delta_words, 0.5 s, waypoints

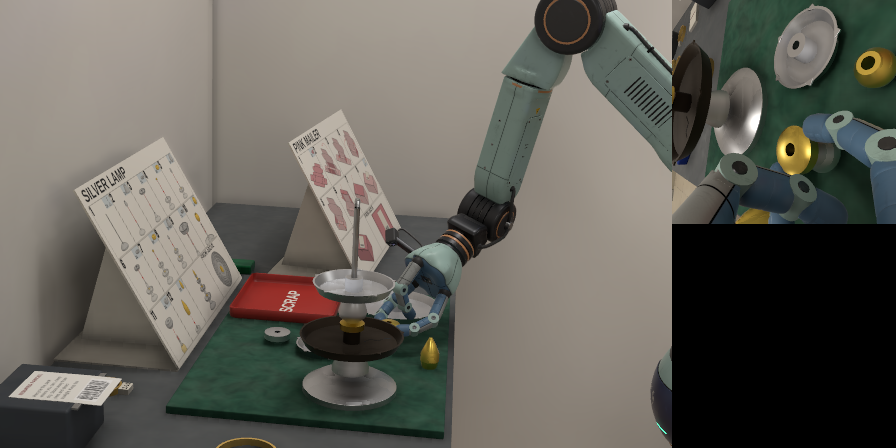R 101 538 1395, -64 53 -56, 39 85 36, 36, tips 0 28 102, 22 11 147, -23 11 147. Base. Camera 601, 1 27 96, 100 -4 0

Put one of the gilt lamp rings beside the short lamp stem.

R down 4 tipaway 0 close 15t500500499i499501498m500502499 B499500500
